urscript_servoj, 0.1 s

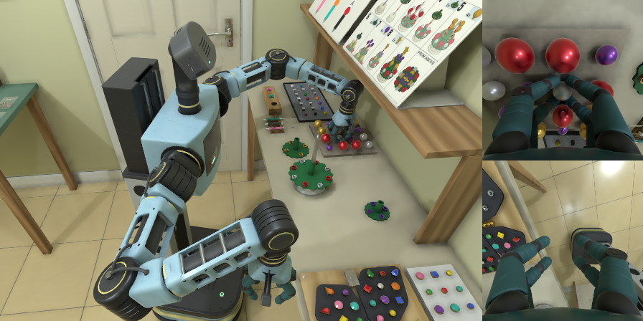R joints 135 96 -108 118 -81 116 24, 336 -422 939, 0 0 -100, -100 -1 0, 36, tips 19 -26 131, 19 26 131, -19 26 131, -19 -26 131. L joints 104 48 -111 76 -82 85 -139, 551 340 815, -2 8 -100, -96 -26 0, 6, tips 19 11 132, 19 -11 131, -19 -12 132, -19 11 131. Torso joints 546. Base. Camera 340 -765 1601, -13 74 -65, 99 17 0
servoj([2.3576, 1.6751, -1.8913, 2.0657, -1.4111, 2.0160, 0.4254]) # right
rq_move(173) # right
set_thumb([0.019, -0.026, 0.131]) # right
set_index([0.019, 0.026, 0.131]) # right
set_middle([-0.019, 0.026, 0.131]) # right
set_ring([-0.019, -0.026, 0.131]) # right
servoj([1.8128, 0.8445, -1.9402, 1.3211, -1.4354, 1.4856, -2.4333]) # left
rq_move(242) # left
set_thumb([0.019, 0.011, 0.132]) # left
set_index([0.019, -0.011, 0.131]) # left
set_middle([-0.019, -0.012, 0.132]) # left
set_ring([-0.019, 0.011, 0.131]) # left
set_torso([0.546])
set_base([0.000, 0.000, 0.0000])

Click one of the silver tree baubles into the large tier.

servoj([1.8414, 0.8399, -1.9342, 1.3259, -1.4355, 1.5232, -2.4346]) # left
rq_move(255) # left
set_thumb([0.019, -0.011, 0.119]) # left
set_index([0.019, 0.018, 0.112]) # left
set_middle([-0.019, 0.018, 0.111]) # left
set_ring([-0.019, -0.018, 0.112]) # left
set_base([0.000, 0.000, -0.0002])
